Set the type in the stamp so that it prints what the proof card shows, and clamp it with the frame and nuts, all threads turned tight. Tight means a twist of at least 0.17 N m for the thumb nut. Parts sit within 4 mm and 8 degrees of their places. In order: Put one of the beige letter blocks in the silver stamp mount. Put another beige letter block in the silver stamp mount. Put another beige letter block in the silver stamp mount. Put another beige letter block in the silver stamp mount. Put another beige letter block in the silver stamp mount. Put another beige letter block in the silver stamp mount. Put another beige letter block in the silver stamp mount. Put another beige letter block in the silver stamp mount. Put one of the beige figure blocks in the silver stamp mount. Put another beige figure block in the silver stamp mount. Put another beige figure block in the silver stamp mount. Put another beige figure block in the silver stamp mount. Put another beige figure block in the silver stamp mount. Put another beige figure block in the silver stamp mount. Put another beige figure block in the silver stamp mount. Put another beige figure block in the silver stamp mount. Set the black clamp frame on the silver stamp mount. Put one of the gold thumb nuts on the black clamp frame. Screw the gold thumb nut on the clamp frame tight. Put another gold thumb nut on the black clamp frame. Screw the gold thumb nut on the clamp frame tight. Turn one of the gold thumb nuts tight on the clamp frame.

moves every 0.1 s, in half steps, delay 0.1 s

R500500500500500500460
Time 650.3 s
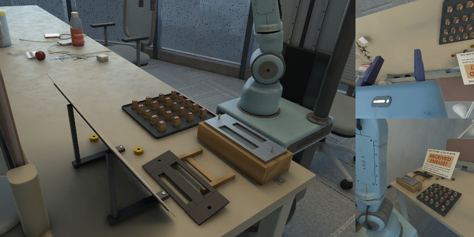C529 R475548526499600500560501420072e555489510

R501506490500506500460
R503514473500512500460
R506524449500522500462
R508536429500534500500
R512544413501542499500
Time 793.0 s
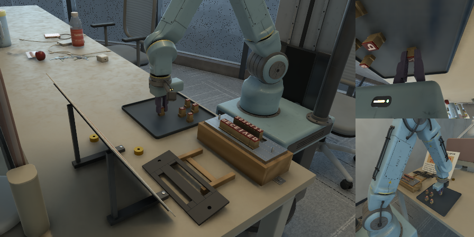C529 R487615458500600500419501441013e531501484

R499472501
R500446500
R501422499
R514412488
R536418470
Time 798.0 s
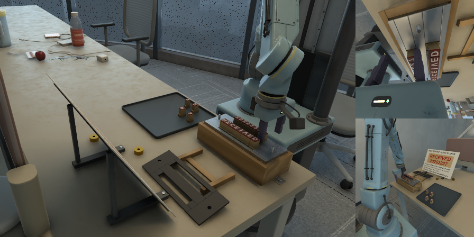C529 R555602404501600500419500441058e561496464

R499482499
R499464499500498500500e501490520
R492452488499486499500
R482452472497470497500
R474468457497444494500
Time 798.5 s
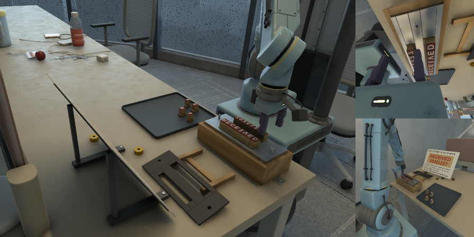C529 R553594402501600499424500435058e560494467

R466492445497424492500
R460506437497414489500
R459508435498410487500
R456512433500412489500
R454516428500414489500e429572438
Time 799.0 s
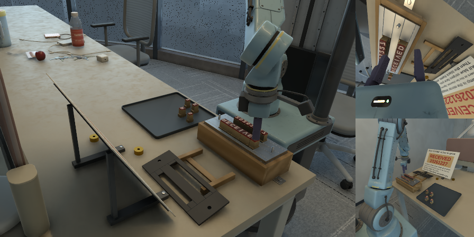C529 R544593387511599502489503401058e543506456

R450522424501426490500e438582432
R446526420503440494500e456588424
R448530420501450496500
R450536421501452496500
R461544439503462497500
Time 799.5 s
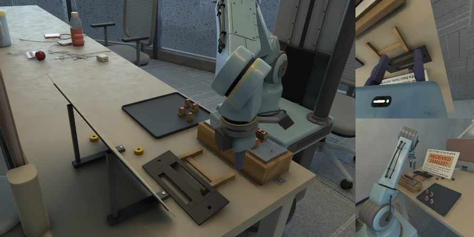C529 R530599365514598512548504412058e532530435

R476552459501478499500
R485548478500490500500
R495540490
R500524497
R500512500
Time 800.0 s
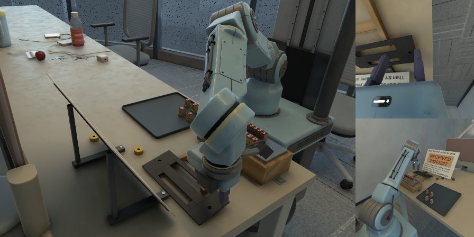C529 R525611357513598515561504421058e532542428

hold
hold
hold
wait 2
R504508501499500501500
R507516504
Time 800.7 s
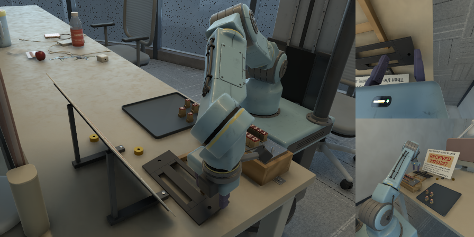C529 R525612358513598515561504421058e531542428

R507518504
R504516504
R502512504
R497508506
hold
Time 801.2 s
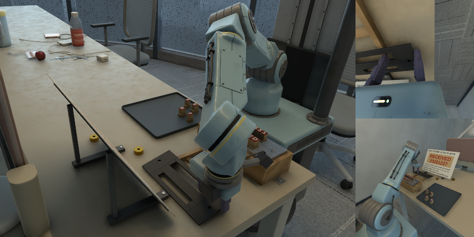C529 R526616359512598515561504421058e531542428

hold
hold
R500500500500500500478
hold
hold
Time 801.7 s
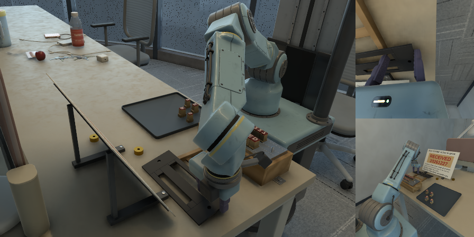C529 R526616359512598515561504421048e530541429

hold
hold
hold
R501494499
R500480500
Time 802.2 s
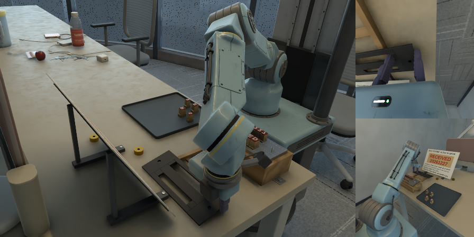C529 R526616359513598515561504421045e531541429

R500460503
R498444509
R496438516500506503500
R494446524500516503500e496460531
R494460527501530501500
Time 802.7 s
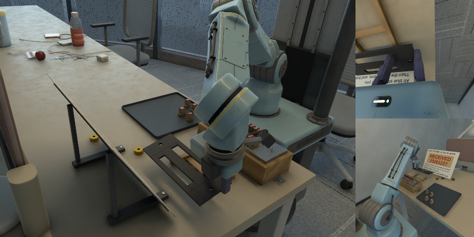C529 R525602362512598513556504418045e532533434

R493472526500544503500
R496476529500552503500
R492476536500554503500
R490474540500554503500
R491472543500554503500
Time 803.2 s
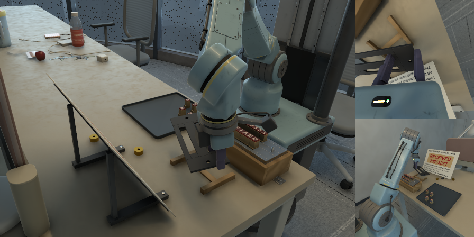C529 R523595371515599506512504401045e531521444

R489472544502554504500
R489472544502554504500
R491472546502554504500
R489472544501554501500
R489472544501554501500e519466542
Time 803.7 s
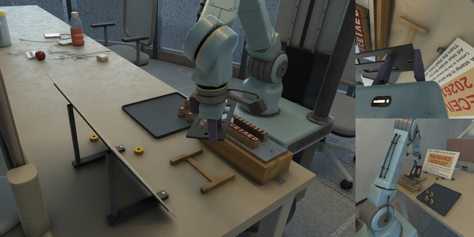C529 R520588383513599498460504408045e537509457

R489472544503556503500e522466542
R489472544503556503500
R492476541503554503500
R493480540504554501500
R495482538504554501500
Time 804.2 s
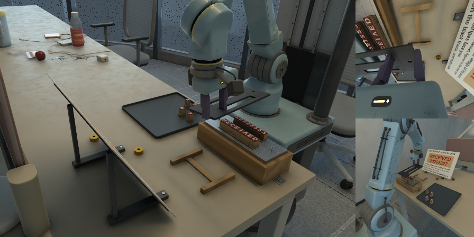C529 R517581395509599494419504442045e544500467

R494488536504552501500
R499490534504554501500
R500492533504554501500
R500494533504554501500
R502496537503554500500
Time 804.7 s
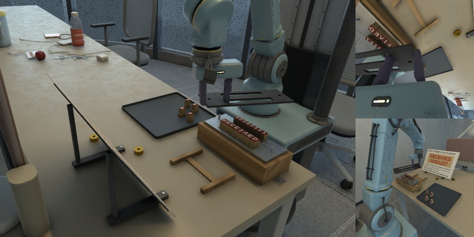C529 R516578404504600494401504490045e552495472

R503500547504552498500
R507504552504548498500
R512510552503548500500
R515514549503548500500
R516518547504548498500
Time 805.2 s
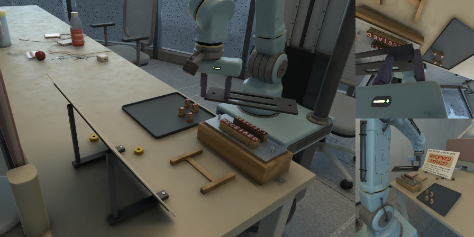C529 R519581419502600495409504541045e559491479

R517522543504550498500
R519526542503550497500
R517522532501540499500
R509514519501526499500
R507508510501518499500
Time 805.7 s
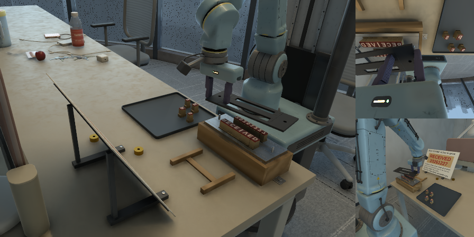C529 R523586427502600496430504572045e563489482

R505508507501516499500e515500492
R505508507500514500500e526500483
R505508507500514500500e528500482
R506516511500512500500e521500484
R508526512500508500500e512502484
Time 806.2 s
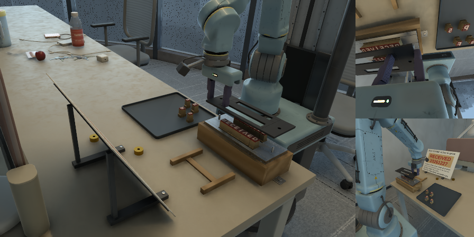C529 R524589429502600496439504579045e568489479

R505532510
R503532506
R501522501
hold
R500500500499502499500
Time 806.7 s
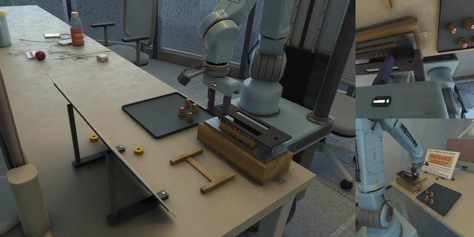C529 R525596431501600497441504580045e567491475

hold
hold
R500500500
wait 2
R497506500501498499500
R494510500
R496510499
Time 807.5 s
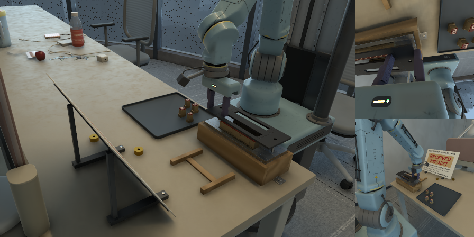C529 R524597431502600497441504580045e566491474

R499508499500500500500
R500506500501500501500e507504487
R500502500504500501500e511504485
R500500500506500503500e509502490
R500498500504500504500e510502493
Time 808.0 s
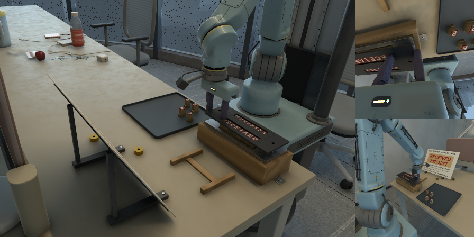C529 R524598431501600500441501580045e568492471

R500496500506500505500e516502488
R500496500509500505500e522504482
R500498500510500507500
R500498500507500507500e522506479
R501498499e518504484
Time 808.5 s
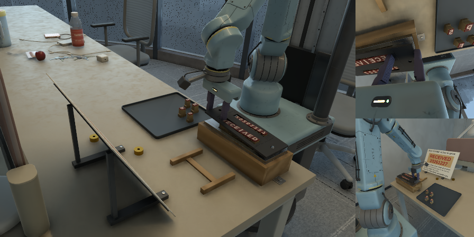C529 R524597430496600505441493580045e573493467

R503500497501500501500e512504490
R501500496e508504491
R503500494e507502493
hold
hold
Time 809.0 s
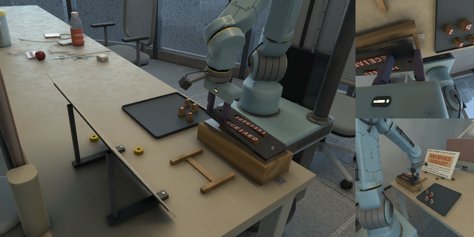C529 R524597430496600506441492580045e575493465

hold
R503500497
Re508502494
R503500497
hold
R503500497
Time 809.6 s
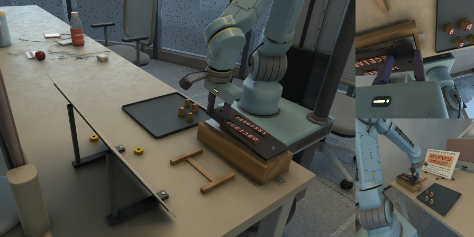C529 R525597429496600506441492580045e576494464

hold
hold
R503500497500500500510
R503500497500500500505
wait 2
R503502497496500496500
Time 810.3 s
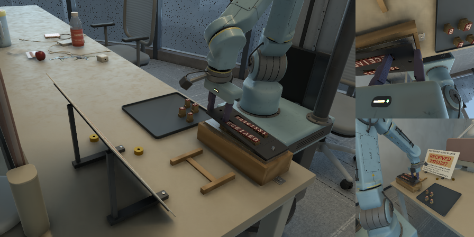C529 R525597429495600507441492580050e576494464

R504502498491500492500
R504502498487500491500e491496510
R503502497485500489500
R503504497485500489500
R503506497484500488500
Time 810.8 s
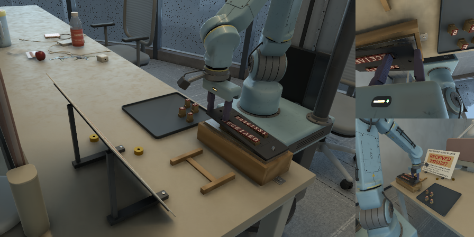C529 R524597430502600497441504580050e573493466

R504510498484500488500
R501512499485500489500
R501510499485500489500
R500510500485500489500
R500508503485500489500
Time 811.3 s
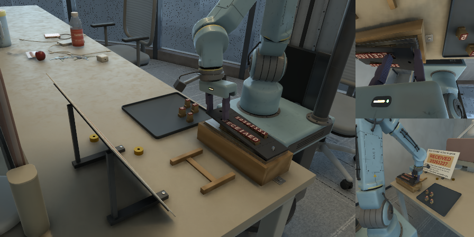C529 R525600429513598484442520579050e567493468

R499508501485500489500
R500508500485500489500
R500508500487500491500
R500506503487500491500
R499506501485500489500
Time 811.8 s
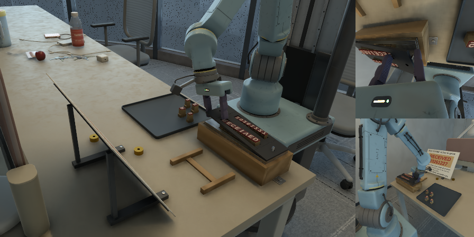C529 R525602430523593470444537574050e561494469

R499504501488502492500
R497502503
R497502506499500499500
R497502503
hold
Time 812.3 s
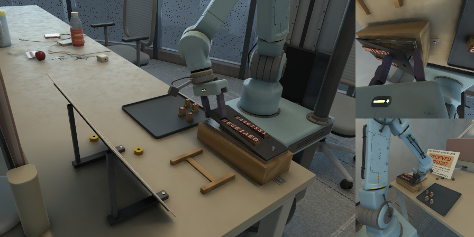C529 R524603431526590465446543572051e558494469

hold
hold
R500496500506500505500
R499492499510500509500
R500492497513500512500
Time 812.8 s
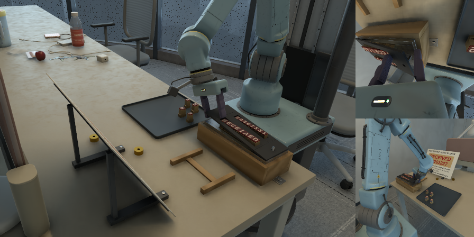C529 R524602431524592468445540573050e561494469

R501494496513500512500
R503494494513500509500
R503496494510500507500
R503498497506500505500
R501500499503500503500
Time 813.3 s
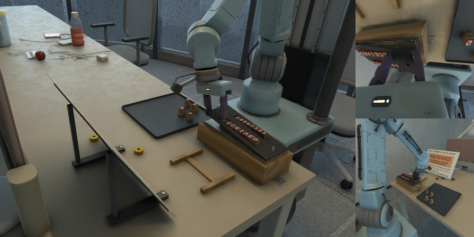C529 R524601429516596478443527577050e565493469

hold
hold
hold
R500500500500500500492
hold
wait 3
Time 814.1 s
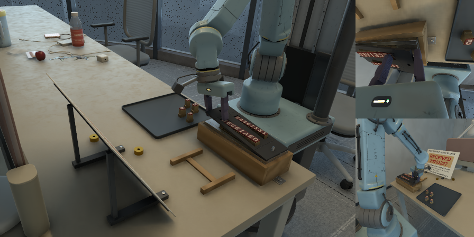C529 R524601429515597478442526577050e566493468

hold
hold
hold
R500500500500500500497
hold
hold
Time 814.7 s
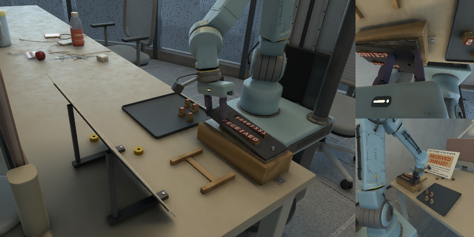C529 R525601429515596478442526577044e566493468

R499500501
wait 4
R501500501
hold
R501500501
hold
hold
R501502501500500500506
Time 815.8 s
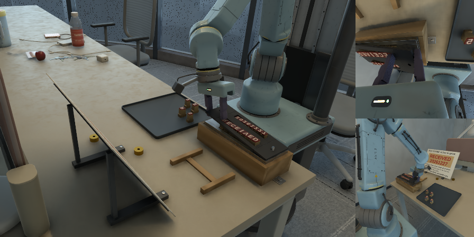C529 R525601429515596478442526577044e566493469

hold
R500500500
hold
R500500500
R500502500497500497500
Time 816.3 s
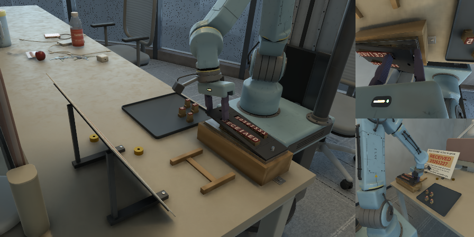C529 R525601429515596478442526577050e566493469

R500502500496500496500
R499502501493500496500
R500502500491500495500
R499504501490500493500
R500504500490500493500
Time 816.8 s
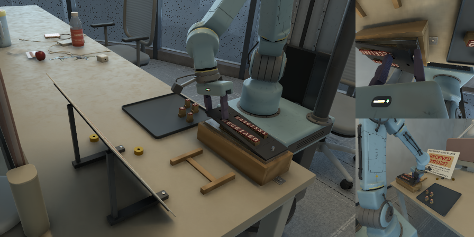C529 R525602430520594472444534575050e563493469

R499504501490500493500
R499504501491500492500
R500504500491500492500
R500502500494500495500
R497502503
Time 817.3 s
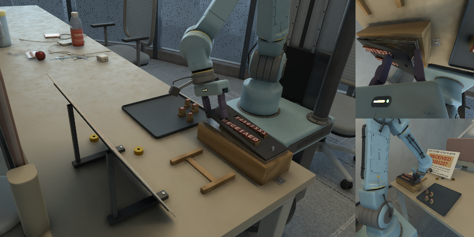C529 R524602430525590464446544572050e559494469

R499502504
R497502506
hold
hold
hold
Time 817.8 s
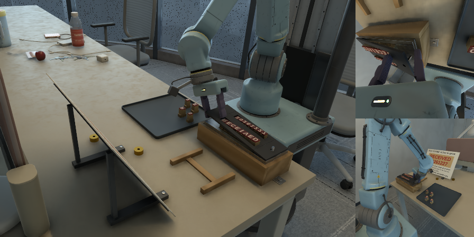C529 R524603431526590464446544572050e558494469

R500498497501500501500
R503496494503500503500
R503494494509500505500
R501494496513500509500
R500494497516500512500
R501494499516500512500
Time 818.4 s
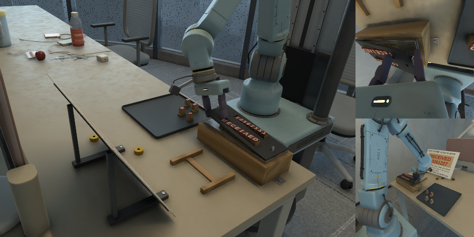C529 R525602430521593471444536575050e563493469

R501494499512500511500
R501496499507500507500
hold
hold
hold
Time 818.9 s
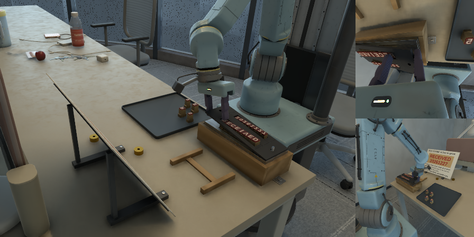C529 R525601429514597478442526578050e566493469

R500500500500500500492
hold
hold
R500500500500500500496
hold
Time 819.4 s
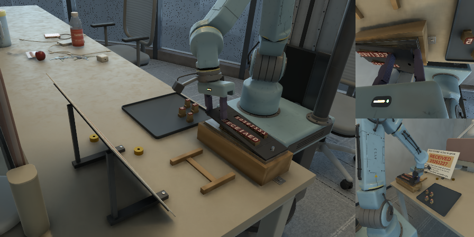C529 R525600429514597478442526578044e566493469

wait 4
R500498500
hold
R500496500
hold
R501498501
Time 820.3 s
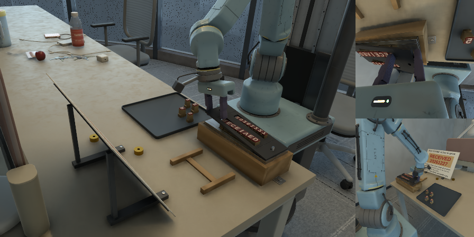C529 R525600429514597479442526578044e566493469

hold
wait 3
R501500501
R501502501
hold
R500504500499500499500
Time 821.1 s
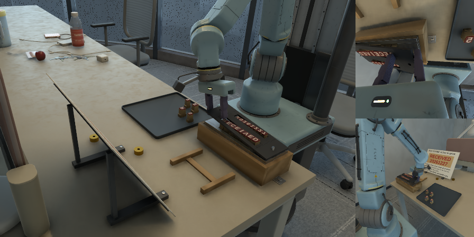C529 R525600429514597479442526578044e566493469

R500504500
hold
hold
R500500500500500500510
R500500500500500500506
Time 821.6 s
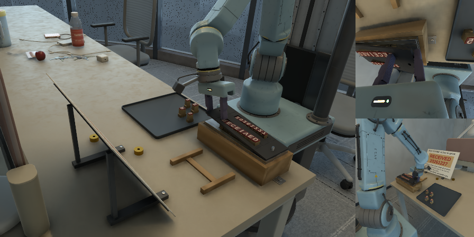C529 R525601429515596478443527577044e566493469

hold
hold
hold
R500500500497500497500
R500502500496500496500
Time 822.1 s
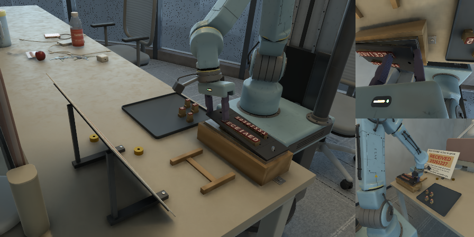C529 R525601429516596477443528577050e565493469

R500502500494500495500
R500502500493500496500
R499504501491500495500
R499504501490500493500
R497504500490500493500
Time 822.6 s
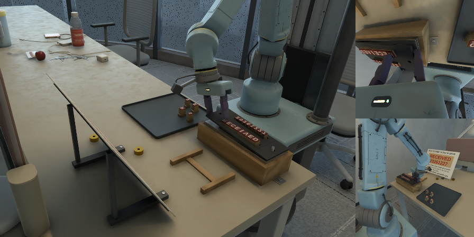C529 R525602430520593470444536575050e562493469

R500502500493500493500
R500502500493500493500
R500504500491500495500
R500504503
R499502504499500499500
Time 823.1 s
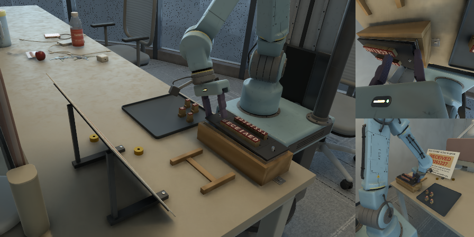C529 R525603430525590464446544572050e559494469

R497500503
R497502503
hold
R499500501
hold
hold
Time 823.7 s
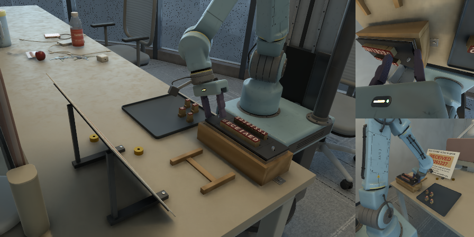C529 R524603431525590464446544572050e558494469

R499480501
R495460506500496500500
R482450516501484499500
R466452526503466500500
R442472539506438503500
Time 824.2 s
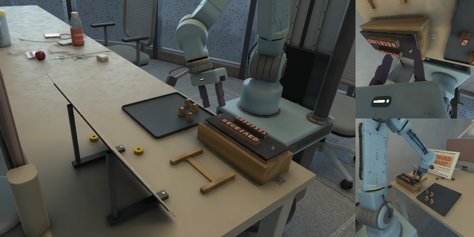C529 R520593434529590468437543565050e560492475

R421492550510412504500
R408506556510400504500
R406508555507398507500
R403510544506396508500
R402512530505396510500
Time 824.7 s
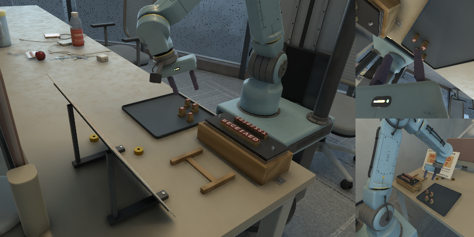C529 R496593448534594507407535492050e542500467

R412512517503396511500
R425512505500396511500
R438512497498394511500
R446512491498396511500
R451510488495396512500
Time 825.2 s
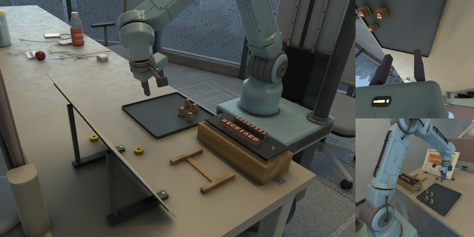C529 R477596449505596528451527417050e537504465

R452510481492396509500
R454510477489396506500
R455512472487396505500
R456512471487398505500
R460512466487402502500
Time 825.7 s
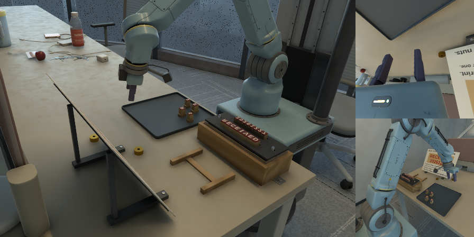C529 R464598443479597510541518411050e533503472

R463512466487406499500
R465510468487410499500
R467510467489412498500
R470510467491414495500
R470510470490414493500
